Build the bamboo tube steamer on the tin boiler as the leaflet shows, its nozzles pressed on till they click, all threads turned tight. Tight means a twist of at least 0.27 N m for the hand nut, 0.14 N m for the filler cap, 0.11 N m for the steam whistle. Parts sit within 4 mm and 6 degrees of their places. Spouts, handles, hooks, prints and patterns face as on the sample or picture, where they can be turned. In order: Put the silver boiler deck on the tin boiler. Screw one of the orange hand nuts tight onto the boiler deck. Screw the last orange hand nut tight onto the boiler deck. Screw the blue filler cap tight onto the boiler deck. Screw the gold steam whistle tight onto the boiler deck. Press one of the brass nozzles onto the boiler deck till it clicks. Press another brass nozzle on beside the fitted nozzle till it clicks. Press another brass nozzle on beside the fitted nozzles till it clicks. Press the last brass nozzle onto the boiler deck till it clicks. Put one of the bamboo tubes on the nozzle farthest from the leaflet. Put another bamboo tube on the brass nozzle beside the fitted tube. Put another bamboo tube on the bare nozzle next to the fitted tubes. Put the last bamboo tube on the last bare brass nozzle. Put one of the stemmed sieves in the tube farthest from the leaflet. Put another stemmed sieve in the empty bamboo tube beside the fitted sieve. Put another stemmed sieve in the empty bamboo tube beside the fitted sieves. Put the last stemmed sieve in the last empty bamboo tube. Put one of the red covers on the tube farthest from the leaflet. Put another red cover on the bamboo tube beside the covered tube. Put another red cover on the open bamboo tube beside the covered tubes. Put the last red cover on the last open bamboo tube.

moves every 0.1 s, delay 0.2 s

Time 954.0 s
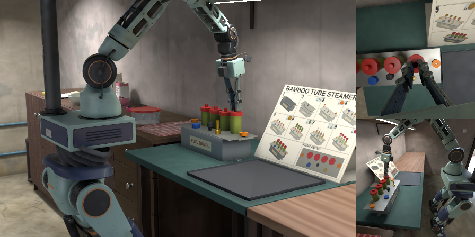C510 R554577751515598514566501425014e494466681

R500504500
hold
hold
R499500500500500500511
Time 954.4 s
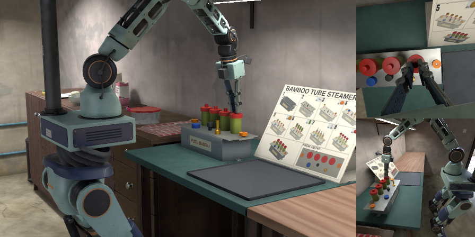C510 R554579751515598514566501425014e494467681

hold
R500500500
hold
hold
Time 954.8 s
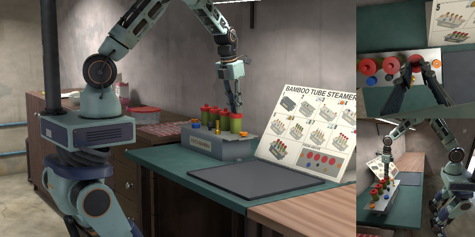C510 R553579751515598514566501425025e494467681

hold
R499488499
R497475498500500500540
R489470493500500500540
R478472487500500500540
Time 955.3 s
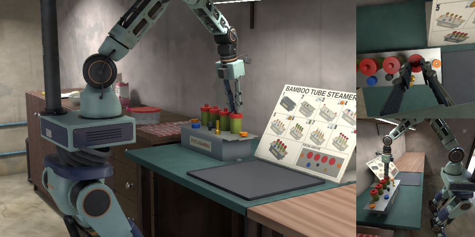C510 R553577751515598514566501425025e493466680

R466480480500500500540
R458488475500500500531
R457495474
R460499477
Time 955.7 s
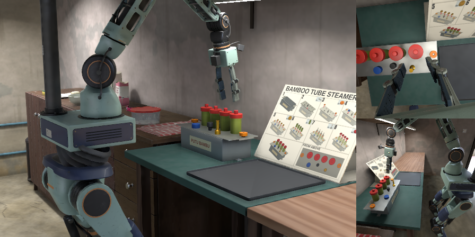C510 R544565745515598515566501425063e482457675

R471502483499500501500
R482504489
R492503495
hold
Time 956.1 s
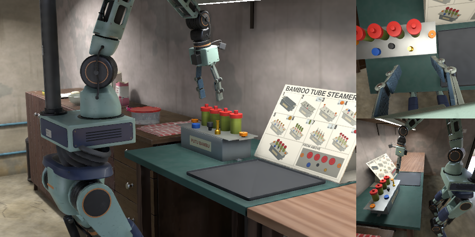C510 R528564735516598515566501425080e464449671

hold
hold
hold
hold
